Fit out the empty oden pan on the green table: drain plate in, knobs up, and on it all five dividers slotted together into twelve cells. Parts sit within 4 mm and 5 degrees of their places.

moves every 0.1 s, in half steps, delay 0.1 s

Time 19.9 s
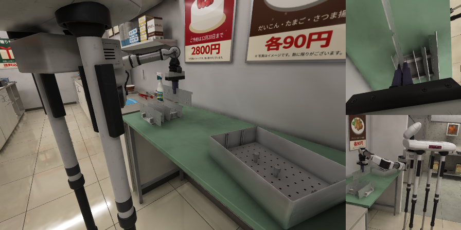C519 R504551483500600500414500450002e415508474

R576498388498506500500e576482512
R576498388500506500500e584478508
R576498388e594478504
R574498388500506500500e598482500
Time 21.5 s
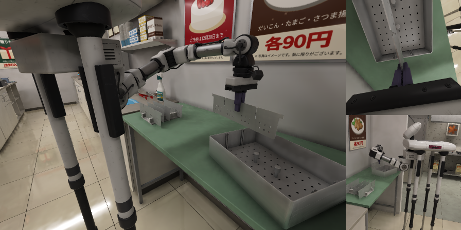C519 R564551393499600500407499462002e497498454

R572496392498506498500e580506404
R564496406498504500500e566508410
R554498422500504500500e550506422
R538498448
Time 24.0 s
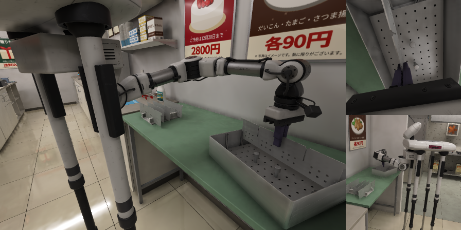C519 R584573363499600500405499467002e521511429

R498528500e502508500
R498518500
hold
R500502500
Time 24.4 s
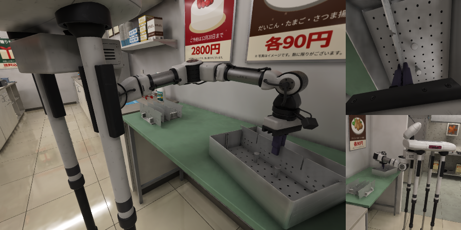C519 R583580363499600500406499467002e521514429

hold
hold
R500502500500500500528
hold
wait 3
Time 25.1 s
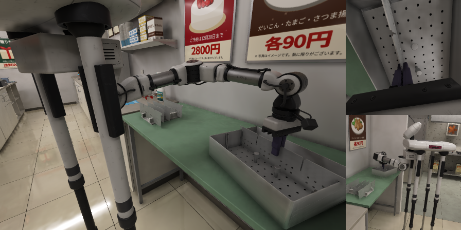C519 R583580363499600500406499467007e521514429

hold
hold
hold
hold
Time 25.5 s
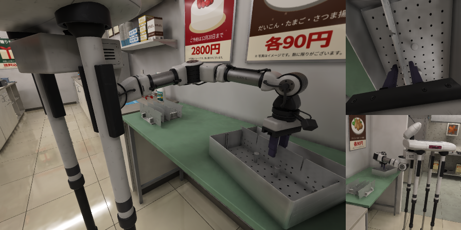C519 R583580363499600500406499467030e521514429

hold
R500484500
R500468500
R498444500
R492430506e490464504
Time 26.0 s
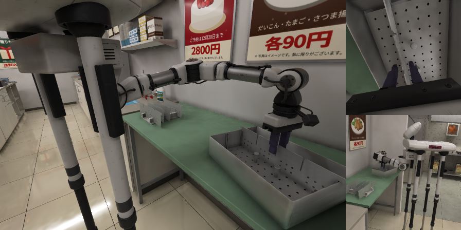C519 R583576363499600500406499467030e521513429

R476432524e476458526
R454448548500498500500e460464554
R432472572500496500500e442474580
R416490588500494500500e426482596
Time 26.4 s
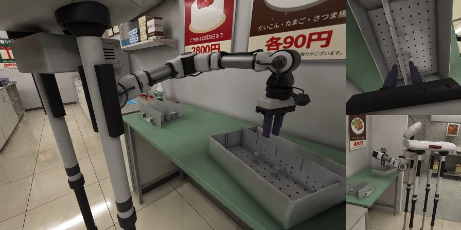C519 R577564369500600500406500466030e517506434

R408500594e412484600
R406502596500496502500e406490594
R406504598500494502500e400496588
R406504598500494502500e392498582
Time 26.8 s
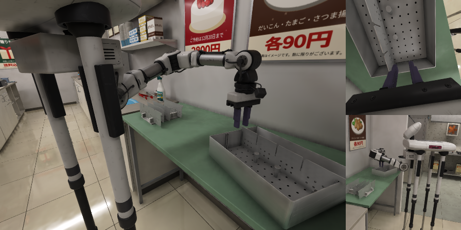C519 R559564388500600500407500463030e500502453

R404504598500494502500e384500574
R404504596e378504566
R404504596500496500500e370508558
R406504598500494500500e364508548
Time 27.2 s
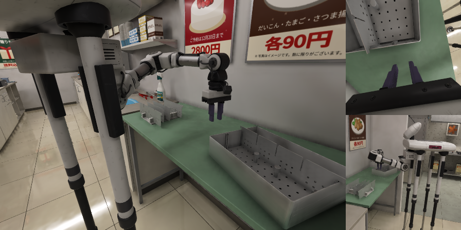C519 R540564408500600499408500460030e477502469

R404504598500494502500e360510536
R404504598500494502500e358514524
R404504596e356520514
R406504598500494502500e356520502
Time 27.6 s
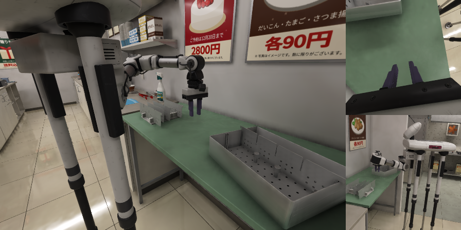C519 R521565427500600499410500456030e448504477

R406504598500494502500e358524490
R406502596502494502500e360524480
R404502596502496500500e366526468
R404502596500496500500e376526460
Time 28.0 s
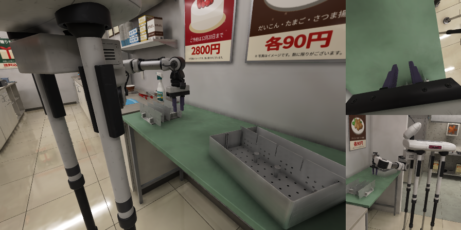C519 R502565447500600499412500453030e419509475

R404504596500494502500e384524454
R406502596500494502500e398520450
R406504596502494502500e414522450
R406502596e424520450
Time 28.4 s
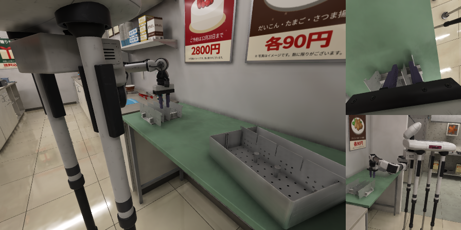C519 R483566467500600499413500450030e395515466

R406502596500496500500e436516452
R408502594500494500500e446514456
R418502582e462510466
R434502566502496502500
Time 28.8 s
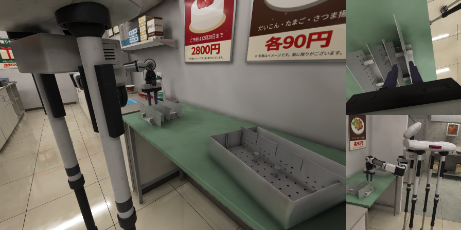C519 R465566486501600499415500447030e381519457

R454502548
R472502530500498500500
R486500514
hold
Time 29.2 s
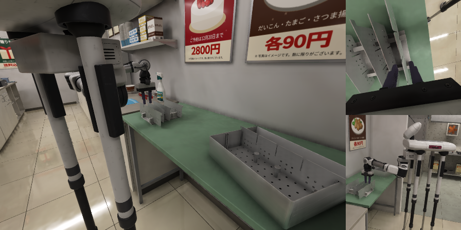C519 R456567495501600499416500446030e377520453

hold
R502500500
hold
R502506500
R504514496
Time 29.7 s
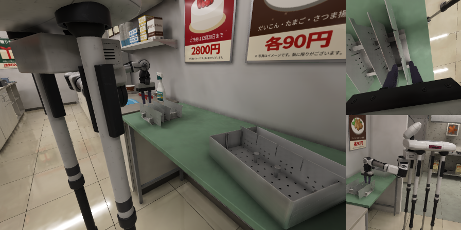C519 R456567495500600499416500446030e377521453

R506530494
R508546490
R506552490e496520498
R504546492
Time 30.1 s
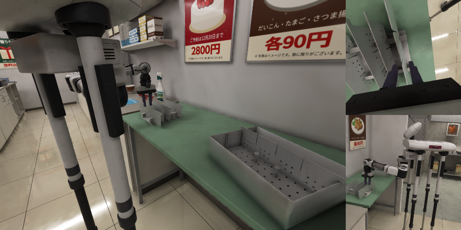C519 R457572494500600499416500446030e377524453

R504534496
R502526498
R502516498
hold
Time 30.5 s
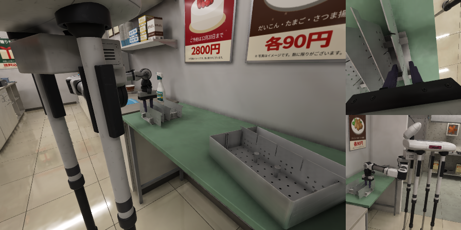C519 R458580492500600499416500446030e376527453

R500502500
hold
R500500500500500500470
hold
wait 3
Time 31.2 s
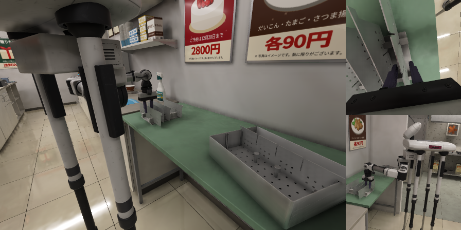C519 R458581492500600499416500446029e376527453

hold
hold
hold
hold
hold
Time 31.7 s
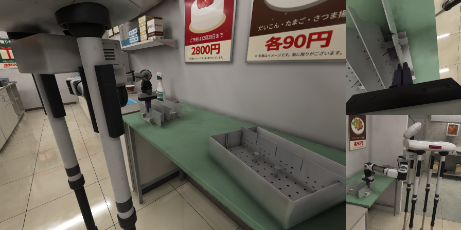C519 R458581492500600499416500446002e376527453

R500486500
R500470500
R500448500
R502432500e502462500
R502410500e508448502
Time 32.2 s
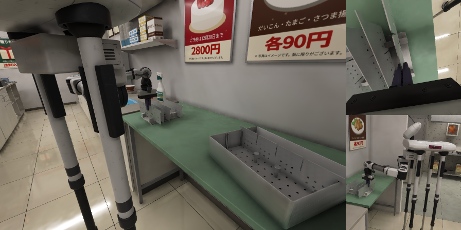C519 R458576492500600499416500446002e376525453

R502398500e508442500
R506406492e510424494
R518426478500502500500e512424492
R540450450e516444500
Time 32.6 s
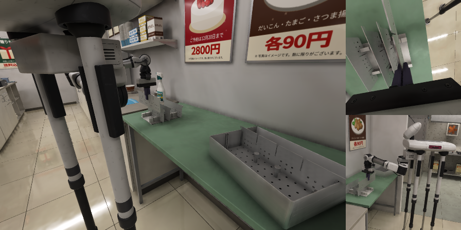C519 R459558492501600499416500446002e378514453

R562470426500504500500e522468512
R574488408500506500500e534474522
R580496400500506500500e544474528
R582498396500506500500e554474534
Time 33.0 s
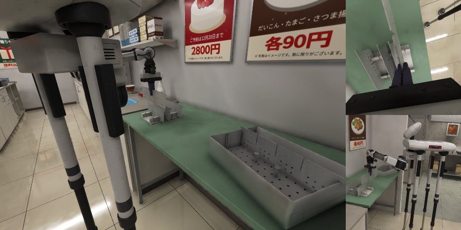C519 R469551479500600499415500448002e383504454

R584498396500506500500e566486546
R584498396500506500500e578484548
R586500396498506498500e590474544
R586498396498506498500e602474542
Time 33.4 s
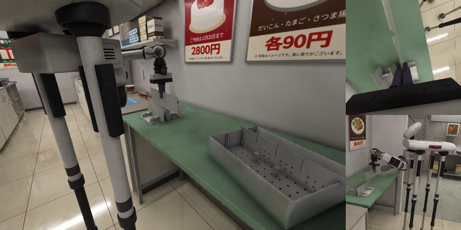C519 R485551458500600500413499451002e395500463

R584498396500506500500e616484546
R584498396500506500500e634504548
R584498396498506500500e640498536
R586498396498506498500e650508528
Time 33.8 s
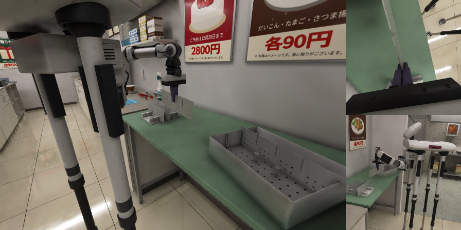C519 R502551437499600500411499454002e418496471

R584498396500506498500e654502512
R584498394500506498500e658504497
R584498396500506500500e660510483
R584498396498506500500e650504470
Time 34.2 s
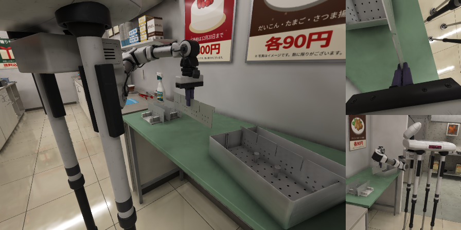C519 R519551416500600500409499458002e449497474

R584498396e642500456
R584496396500504498500e640514448
R584498396500506498500
R584500396498506500500
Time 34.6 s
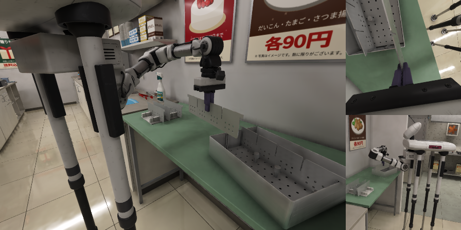C519 R535551395499600500408499461002e479498466

R584498396498506500500
R582496396500506498500e598494410
R582498400500504498500e586492406
R572498412500504498500e570496414
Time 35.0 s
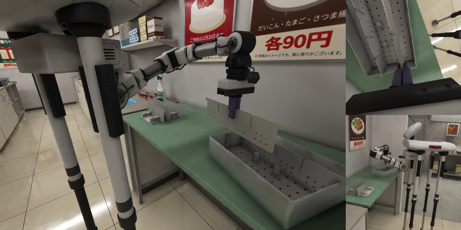C519 R552551374499600499406499465002e502499450

R560498428e554504428
R542496452e536504448
R528496472500502500500e520502468
R514498488e508500486
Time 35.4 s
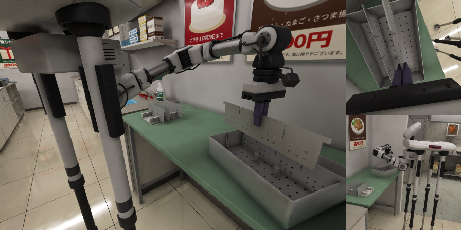C519 R564551358499600500406499466002e514499434

hold
hold
hold
R500508500
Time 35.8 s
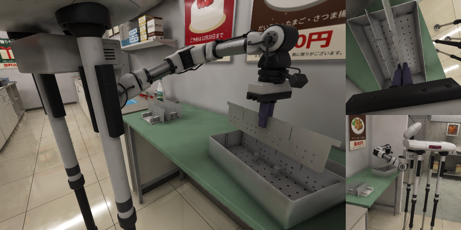C519 R565551357499600499406499467002e515499432

R500522500
R498538500
R498544500
R500538500e502514506
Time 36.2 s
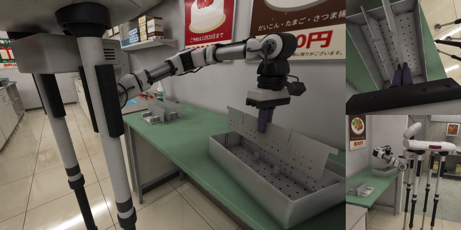C519 R565557357499600500406499467002e516502433

R500530500e502508502
R500524500
R500524500
R500526500
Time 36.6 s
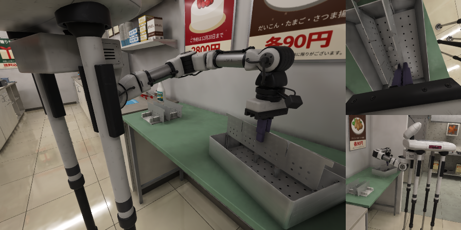C519 R565563356499600500406499467001e517505433

R500534502
R498546504498500498500
R498552504e502524508
R498548504e504516500
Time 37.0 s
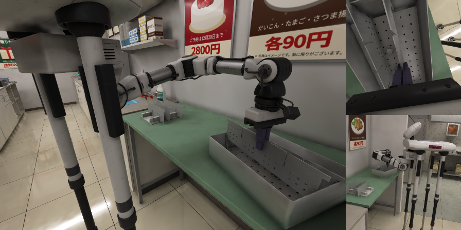C519 R565571356500600499405500467002e518508434

R500542504e504516500
R500530504e504514498
R498522504e502510500
Re502504498
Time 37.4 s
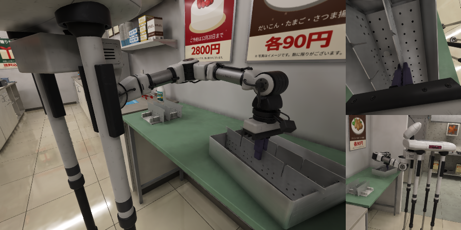C519 R565579356500600498406500467002e518512435

hold
R500500502
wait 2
R500502500502500502528
hold
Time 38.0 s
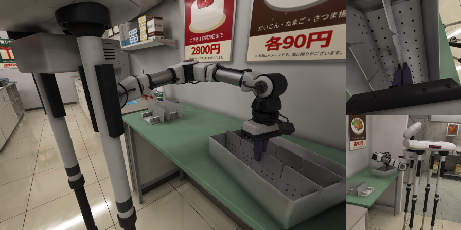C519 R565580356500600498406500467002e518513435

hold
hold
hold
R500500502502500500500
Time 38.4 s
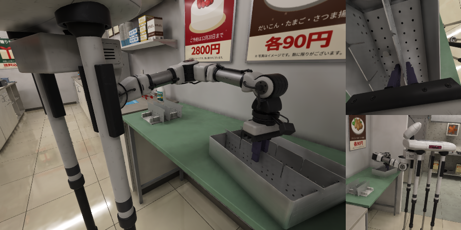C519 R565580356499600499405499467023e518513435

hold
hold
hold
hold
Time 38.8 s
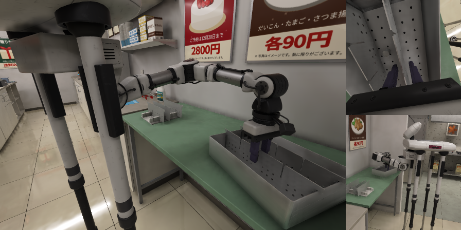C519 R565580357499600499405499467030e518513434

R500484500
R500466500
R498442502e492468500
R496430508e486462506
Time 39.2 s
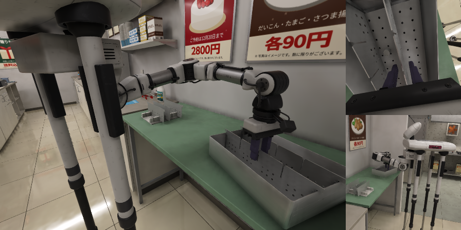C519 R565577357499600499405499467030e518512434

R482434532e472464528
R464452560500498500500e456476556
R446476590500496500500e434482582
R436492608500494500500e418490594
